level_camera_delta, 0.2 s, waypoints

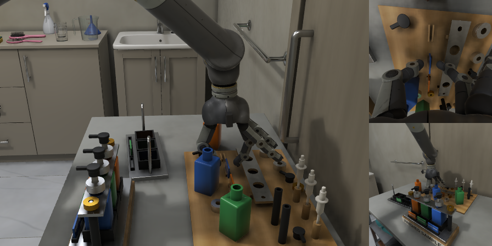R 108 490 842, 8 100 1, 100 -8 5, 30, tips 0 -29 176, 30 124 157, 0 25 179, -30 121 160. Camera 537, 0 42 91, 100 0 0

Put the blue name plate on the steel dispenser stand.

R500501500500500500488t500505500i500500500m500494500r500504496
